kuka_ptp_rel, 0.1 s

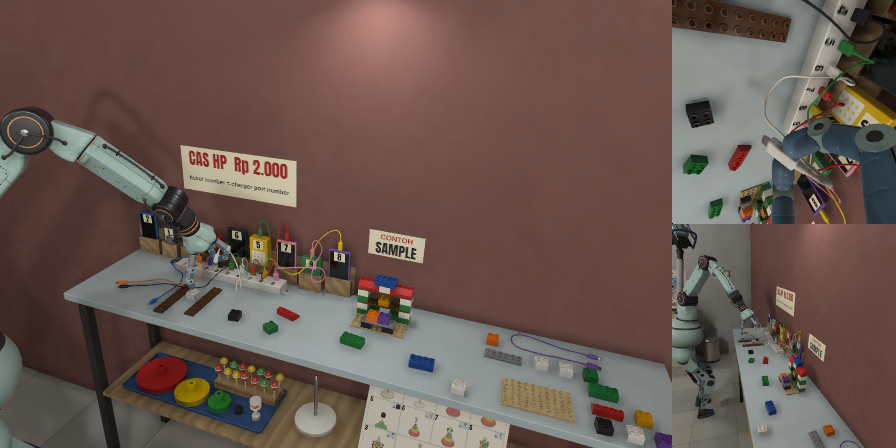R joints 61 32 96 51 27 -71, 361 -529 153, 46 -28 -84, 74 -41 54, 71, tips 0 -106 129, 11 2 128, -12 6 133. Torso joints 282. Base. Camera -843 -1049 829, 91 13 -39, 16 -99 4

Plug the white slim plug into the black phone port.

PTP_REL {A1 -0.19, A2 1.51, A3 -1.27, A4 -9.20, A5 1.43, A6 6.03}
GRIP(56.2)
